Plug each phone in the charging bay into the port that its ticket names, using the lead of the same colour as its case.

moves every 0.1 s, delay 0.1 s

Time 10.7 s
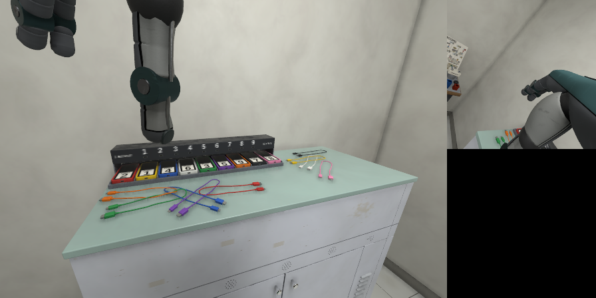C517 R480495279456588518422452540096t515488623i521606624m504606625e561544246 E505517

hold
R500499500
R500497500e500497500
R500493500e501493500
R500490500e501489499
R500487500e501487500
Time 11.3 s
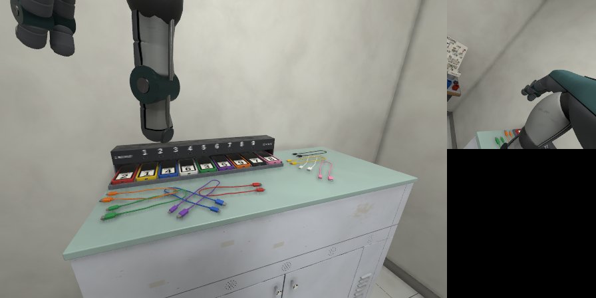C517 R480495279456588518422452540096t515488623i521606624m504606625e561543246 E505517

R500484500e501483500
R500480500e500480500
R500477500e498478501
R500475500e495477502
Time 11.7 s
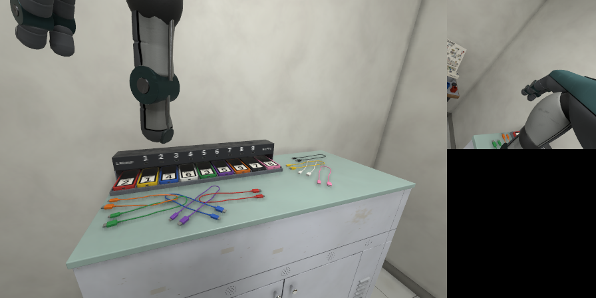C517 R480495279456588518422452540096t515488623i521606624m504606625e560543246 E505517

R500474500e493477503
R500476500e495478502
R500478500e499479500
R501479500e502479499
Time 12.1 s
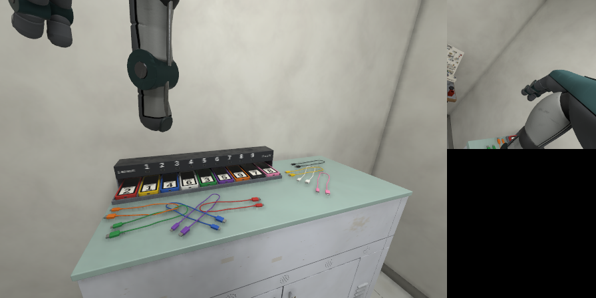C517 R480493279456588518422452540096t515488623i521606624m504606625e558542247 E505517

R500478500e500478500
R500478500e499478500
R500480500e501479500
R500479500e500479500
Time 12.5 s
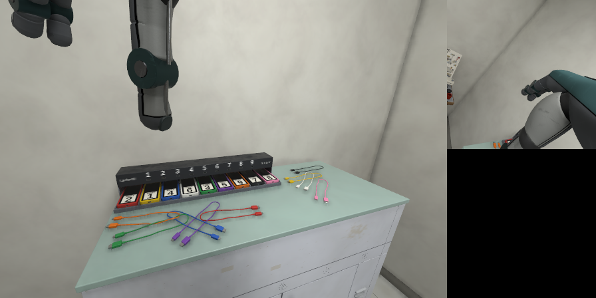C517 R480493279456588518422452540096t515488623i521606624m504606625e559542247 E505517

R500479500e501479500
R500478500e500479500
R501479500e501479500
R500480500e502479499
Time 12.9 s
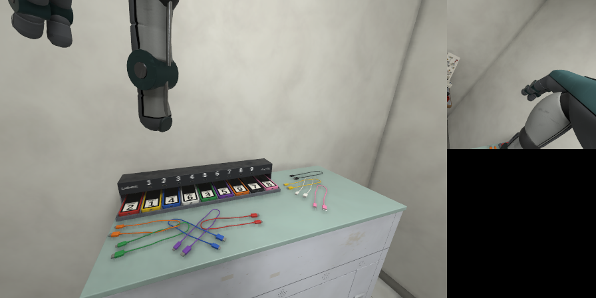C517 R480493279456588518422452540096t515488623i521606624m504606625e558542247 E505517

R500479500e500479500
R500478500e499479500
R500479500e500479500
R500480500e502479499
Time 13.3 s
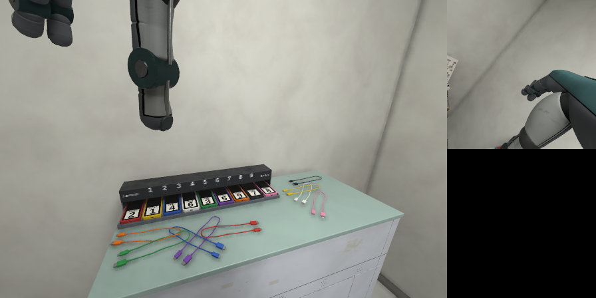C517 R480493279456588518422452540096t515488623i521606624m504606625e558542247 E505517

R500478500e500479500
R500478500e500478500
R500479500e502479499
R501479500e501479500
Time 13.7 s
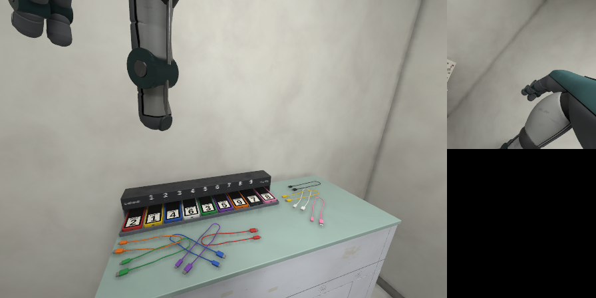C517 R480493279456588518422452540096t515488623i521606624m504606625e559542247 E505517

R501479500e500479500
R500480500e501479500
R500479500e500479500
R500479500e500479500
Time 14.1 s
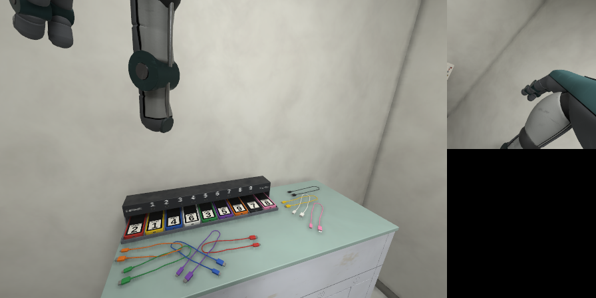C517 R480493279456588518422452540096t515488623i521606624m504606625e559542247 E505517

R500479500e500479500
R500479500e500479500
R500478500e499479500
R500479500e500479500
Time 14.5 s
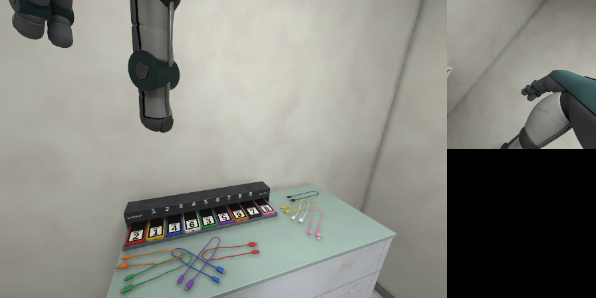C517 R480493279456588518422452540096t515488623i521606624m504606625e559542247 E505517

R500480500e502479499
R500479500e501479499
R500478500e499478500
R500479500e500479500
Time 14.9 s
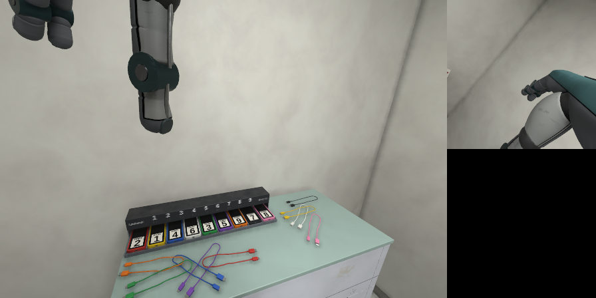C517 R480493279456588518422452540096t515488623i521606624m504606625e559542247 E505517

R500479500e501479500
R501478500e500479500
R501479500e500479500
R500481500e502480499
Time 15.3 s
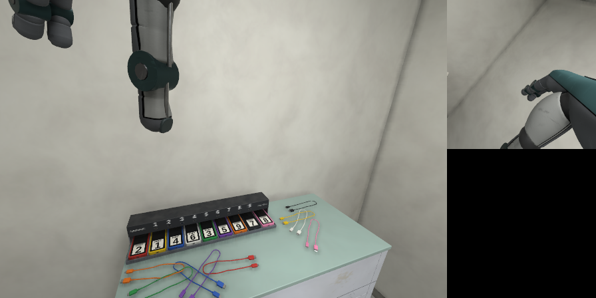C517 R480493279456588518422452540096t515488623i521606624m504606625e559542247 E505517

R500484500e507481497
R500487500e508483496
R501490500e504488498
R500494500e500494500
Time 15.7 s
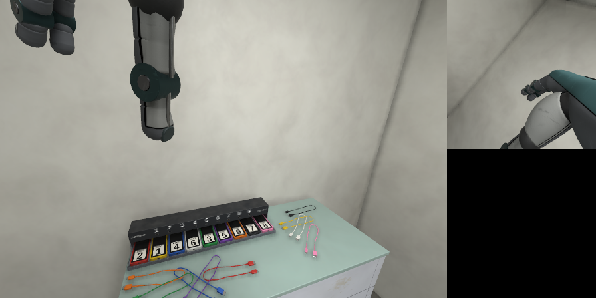C517 R480495279456588518422452540096t515488623i521606624m504606625e561544246 E505517

Re499498500
hold
hold
hold
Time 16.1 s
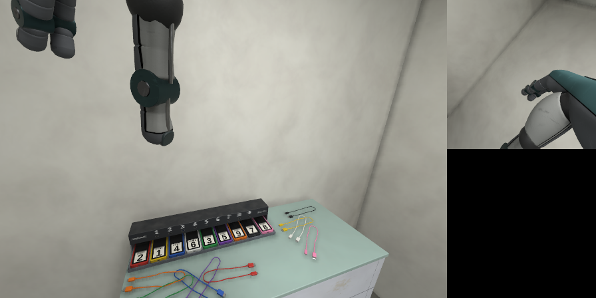C517 R480495279456588518422452540096t515488623i521606624m504606625e561544246 E505517

R500495500e499496500
R500489500e499489500
R500483500e500482500
R500477500e497479501
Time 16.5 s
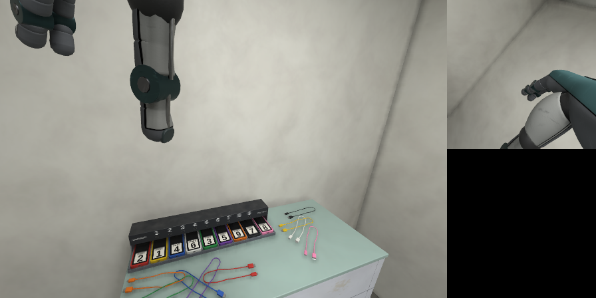C517 R480495279456588518422452540096t515488623i521606624m504606625e561543246 E505517

R500472500e491477504
R500474500e493478503
R500478500e498479501
R500480500e501479500
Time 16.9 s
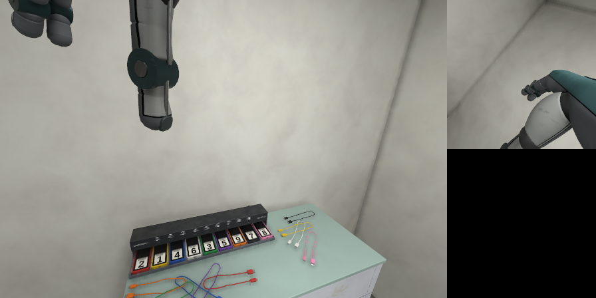C517 R480493279456588518422452540096t515488623i521606624m504606625e559542247 E505517

R501480500e501479499
R500480500e501479499
R500479500e500479500
R500479500e500479500
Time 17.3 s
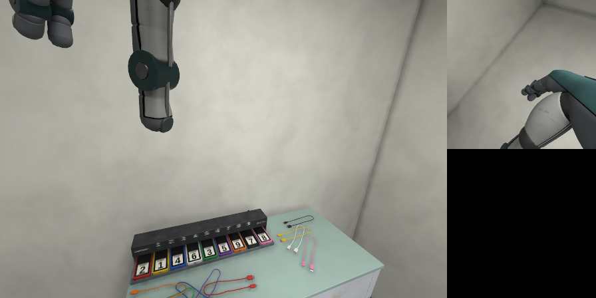C517 R480493279456588518422452540096t515488623i521606624m504606625e559542247 E505517

R500480500e501479499
R500480500e502479499
R500483500e507480497
R500489500e508485496
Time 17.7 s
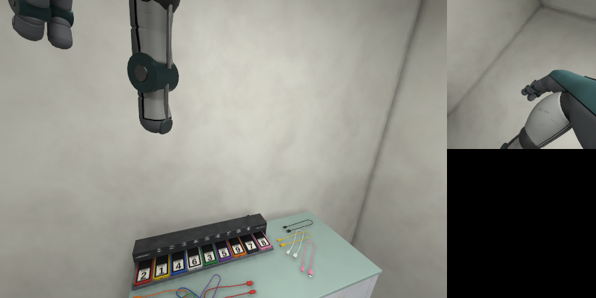C517 R480494279456588518422452540096t515488623i521606624m504606625e560542246 E505517

R501496500
hold
hold
hold
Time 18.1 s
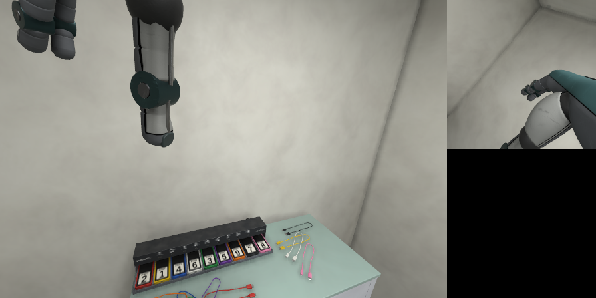C517 R480495279456588518422452540096t515488623i521606624m504606625e561544246 E505517

hold
hold
Ri498500500m500487500
Ri496500500m500461491
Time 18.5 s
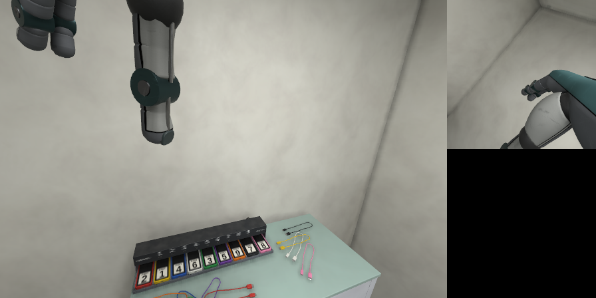C517 R480495279456588518422452540096t515488623i521606624m504606625e561544246 E505517

Ri495500500m501444468
Rm502455454
Ri498500500m502479461
hold
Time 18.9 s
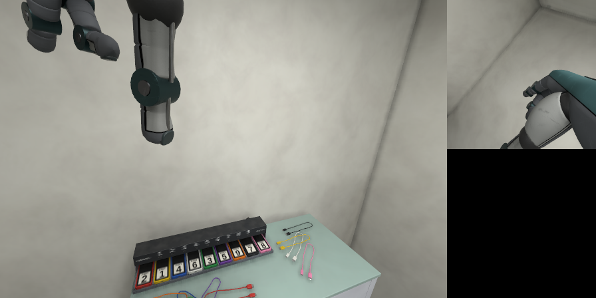C517 R480495279456588518422452540072t515488623i516604624m505545586e561544246 E505517

hold
hold
R492507511499503499500t500509501i500491501
R482515523499505499500t500511501i500489501
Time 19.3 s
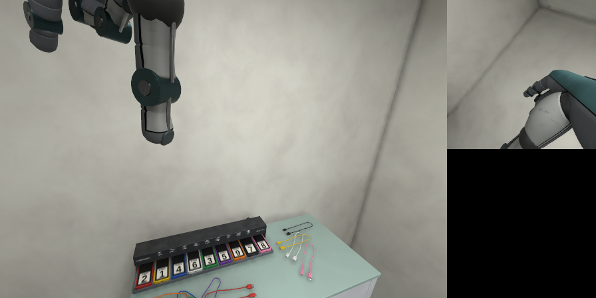C517 R479495279456588518422452540071t515488623i516605624m506544575e561544246 E505517

R473522534498507498500t500513500i500487499
R469527542498508498500t500511496i500489495
R470531547497509498500t500507497i500492494
R474533549497509498500t500505496i500498498
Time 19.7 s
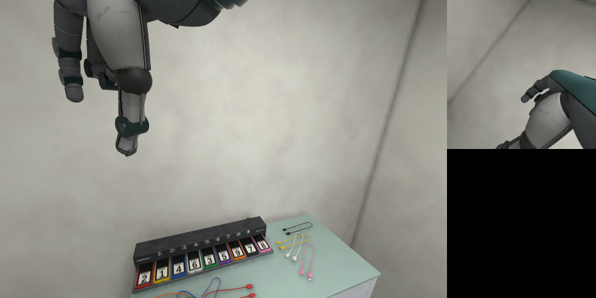C517 R468505294460590519425456550045t515505622i516587622m506544575e557543246 E505517

R478535549498509498500t500508501i500494501m500500498
R482536550498509498500t500499500i500500499m500500499
R486539550498509498500t500501498i500500499
R491541550497509498500t500508497i500493499m500500499
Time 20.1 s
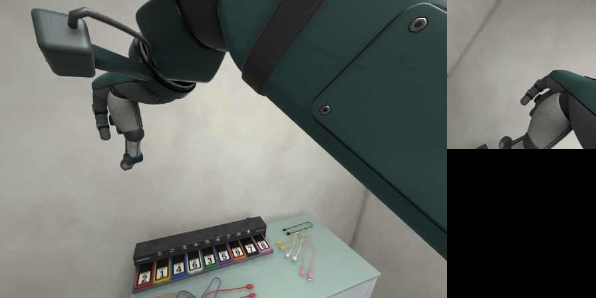C517 R459521314466592520431461561040t516509621i516583620m506544573e551542248 E505517

R495542549497509498500t499499497i499501499m500500501
R498542549498509498500t500502500i500498499m499500500
R502544548498509499500t501506500i501494499m500500497
R505546546498509499500t500497499i500504499m500500501
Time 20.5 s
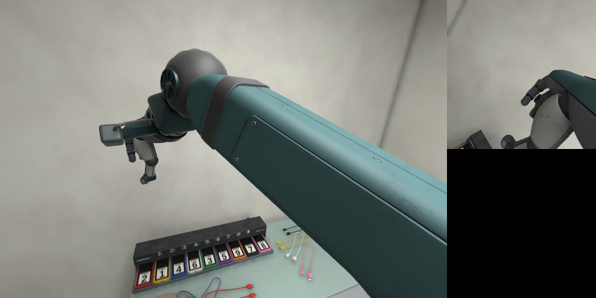C517 R456539334471594520438466571035t515512619i515581619m506544573e547542251 E505517

R509547544497509498500t499494498
R512546543497509498500
R515548542497509499500t500497499
R519549540498509499500
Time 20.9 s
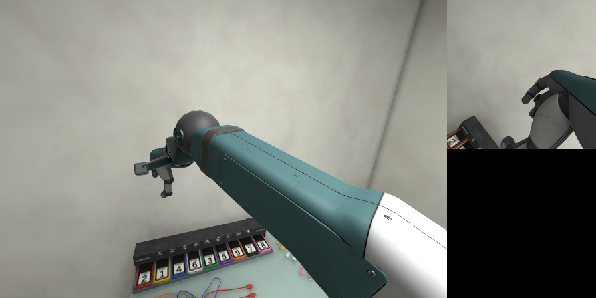C517 R459558352476595519447471580041t515508617i515586618m506544574e544542256 E505517

R522549537498509499500
R525549535497509499500
R527550532497509498500
R530550529497508498500
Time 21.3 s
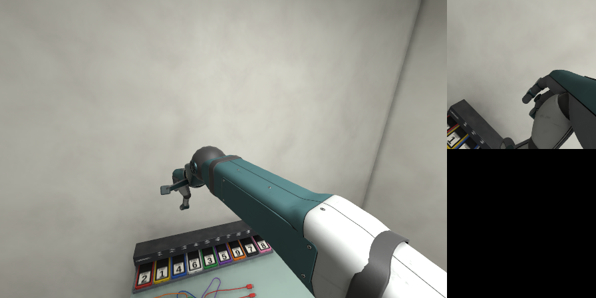C517 R468580367479596517458476587042t515508617i515586618m506544575e541543260 E505517

R532551526497509499500
R534550523497509499500
R536550520497509499500
R537550517497509499500
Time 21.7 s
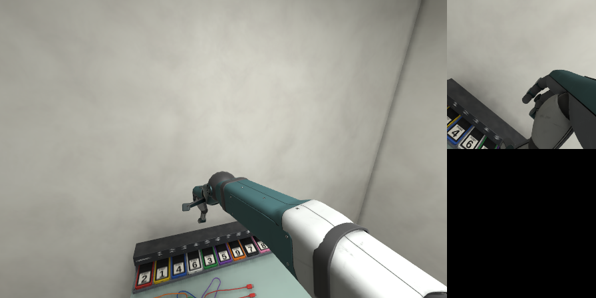C517 R481601377483597515469481593042t515508617i515586618m506544575e540543265 E505517

R539551513497509499500
R540550510497509499500
R541549506497509499500
R542548503497509500500
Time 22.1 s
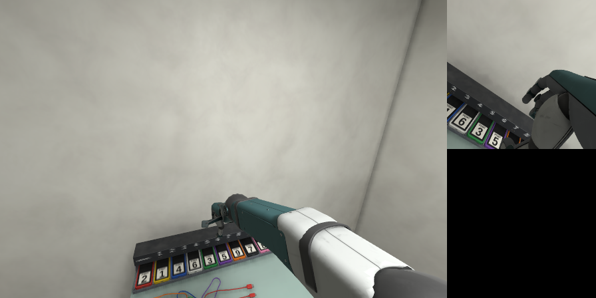C517 R496623382485598512481485597042t515508617i515586618m506544575e540544271 E505517

R543549499497509500500
R543548496497509500500
R544547491496509500500
R544546487496509500500
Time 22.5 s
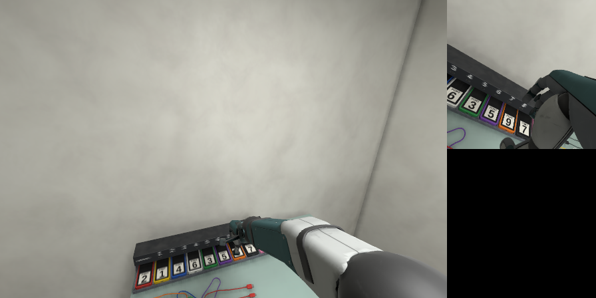C517 R513644380486599509495490599042t515508617i515586618m506544575e541546276 E505517

R543545483496509500500
R543544480496510500500
R543543476496510500500
R540541473496510500500
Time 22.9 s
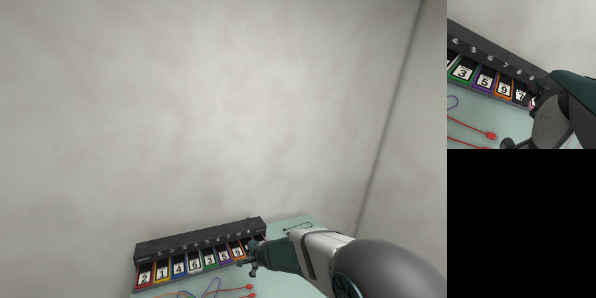C517 R531663372487599505509496600042t515508617i515586618m506544575e544547282 E505517

R533533476497508500500
R524523482498506500500
R514512491
R506504497
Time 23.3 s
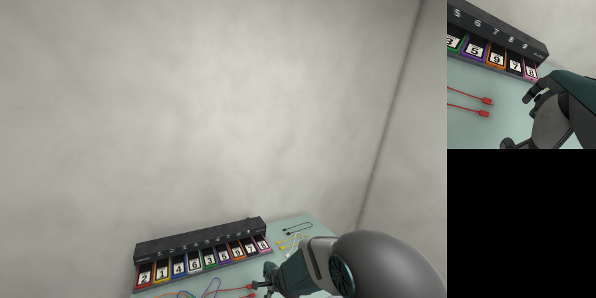C517 R542675363487599503520500598042t515508617i515586618m506544575e546549286 E505517

hold
hold
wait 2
B500500501
B500500505
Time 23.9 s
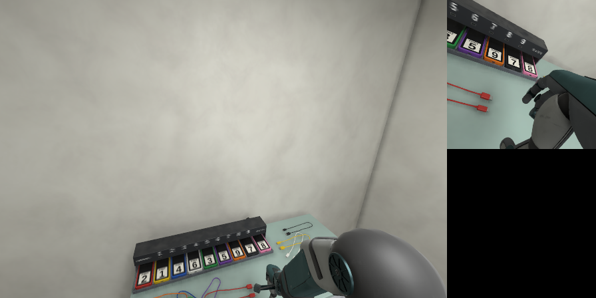C517 R543676363487599503520500598042t515508617i515586618m506544575e547549286 E505517

B500500512
B500500519
B500500525
B500500531
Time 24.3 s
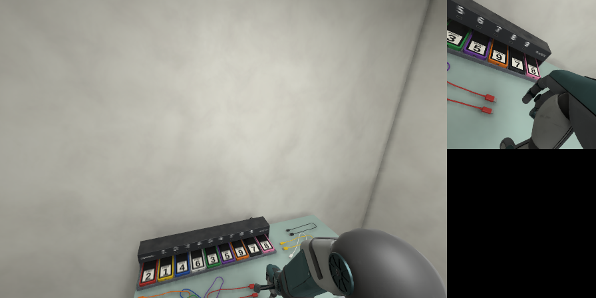C517 R543676363487599503520500598042t515508617i515586618m506544575e546549286 E505517

B500500537
B500500543
B500500548
R499500500 B500500553
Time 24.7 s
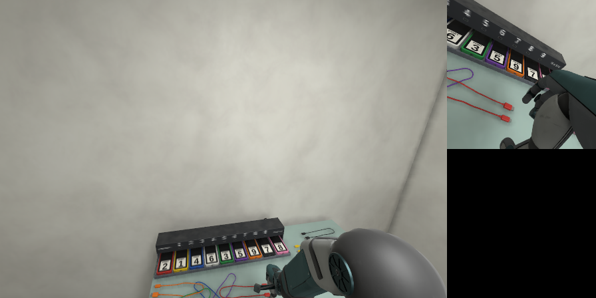C517 R543676363487599503520500598042t515508617i515586618m506544575e546549286 E505517

B500500558
B500500563
B500500567
B500500571
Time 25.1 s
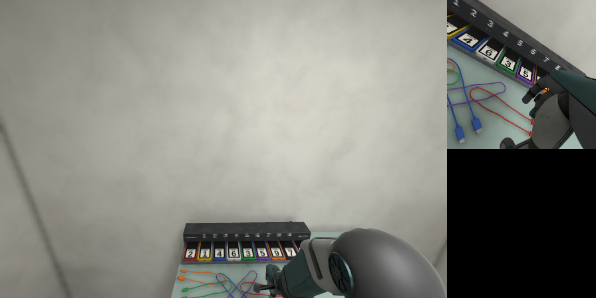C517 R543676363487599503520500598042t515508617i515586618m506544575e545549286 E505517

B500500575
B500500578
B500500581
B500500583
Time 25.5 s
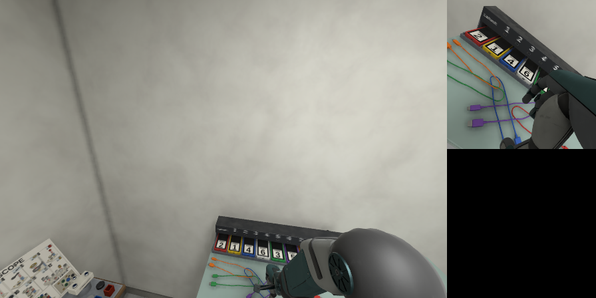C517 R543676363487599503520500598042t515508617i515586618m506544575e545549286 E505517

B500500585
B500500586
B500500587
R499500500 B500500588
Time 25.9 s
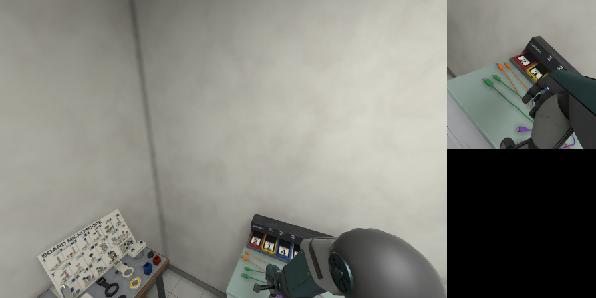C517 R543676363487599503520500598042t515508617i515586618m506544575e545549286 E505517

B500500588
B500500587
B500500586
B500500585
